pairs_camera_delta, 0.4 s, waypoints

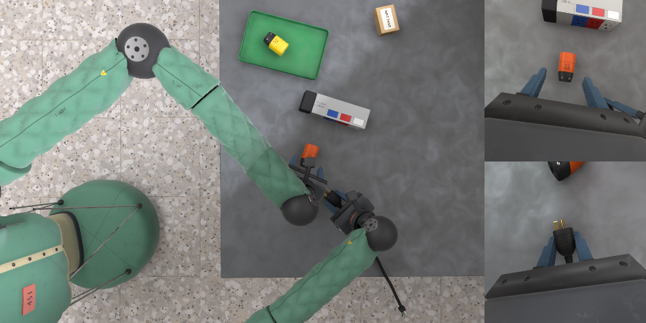R 272 112 1140, -34 -32 88, 73 -68 3, 34. L 182 12 1084, 22 -47 86, 91 42 -1, 70. Camera 2030, 0 -3 -100

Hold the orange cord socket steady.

R: position x=-2 y=+0 z=+3 rotation rx=-0.1 ry=+0.0 rz=-0.2 grip=-10 | L: position x=+4 y=+15 z=+0 rotation rx=-0.1 ry=-0.1 rz=-4.2
